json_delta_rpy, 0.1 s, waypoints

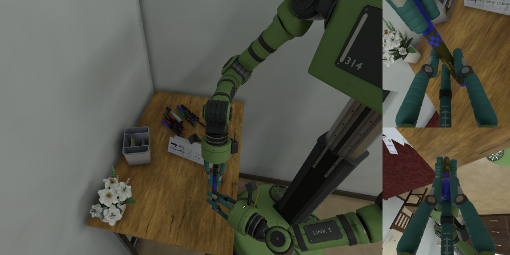R 416 -125 182, 17 28 -95, -70 -65 -31, 14. L 432 -109 117, 22 -94 -27, -96 -16 -21, 23. Camera 664 133 799, -37 -57 -73, -84 55 -1

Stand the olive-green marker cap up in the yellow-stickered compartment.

{"right": {"position": {"x": -4.6, "y": -6.8, "z": 14.4}, "rotation": {"roll": -0.6, "pitch": -0.6, "yaw": -0.6}, "grip": 0.00}, "left": {"position": {"x": -1.5, "y": -7.9, "z": 13.7}, "rotation": {"roll": -1.5, "pitch": 0.0, "yaw": -0.7}, "grip": 0.01}}
